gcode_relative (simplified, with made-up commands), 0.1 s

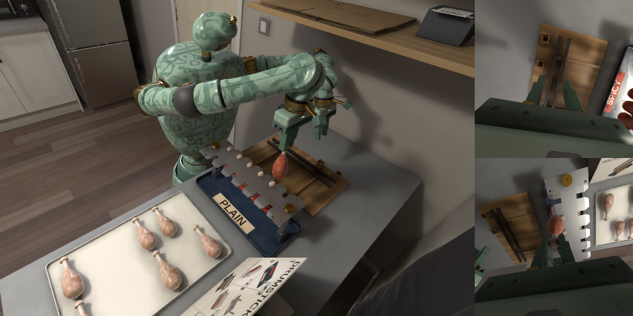R 582 -69 322, 0 0 -100, -2 -100 0, 21. L 544 232 196, 26 -1 -97, -2 -100 0, 36. Base. Camera 865 -545 754, -52 52 -68, 66 75 6

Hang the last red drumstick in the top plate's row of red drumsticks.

T1 G91 G1 X5.6 Y6.3 Z-17.7 A0.0 B0.0 C0.0 S17.0
